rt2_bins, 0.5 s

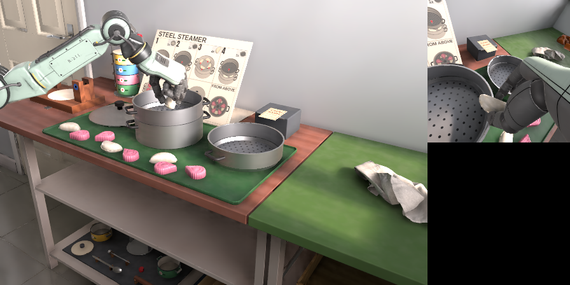R 471 -455 170, 29 16 -94, 38 -93 -4, 13, tips 20 34 149, 21 78 150, 8 54 75, -14 52 68. Camera -498 -1016 558, 83 36 -43, 40 -92 1

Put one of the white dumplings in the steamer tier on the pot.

0 164 189 102 128 128 192 255 128 128 128 128 128 128 128 128 128 128 128 128
